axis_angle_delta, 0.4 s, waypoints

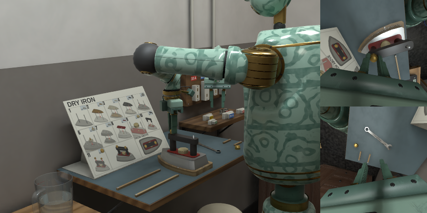R 364 -251 182, 0 1 -100, 94 33 0, 35. L 428 40 137, -1 0 -100, -73 68 0, 21. Base. Camera -249 1285 525, 49 -84 -21, -87 -50 -3

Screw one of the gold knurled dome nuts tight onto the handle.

right position: 0.0 0.0 0.0
left position: 0.0 0.1 0.0; rotation: 0.00 0.00 -1.00 49.6; gripper: 1.5
base: 0.0 0.0 0.0
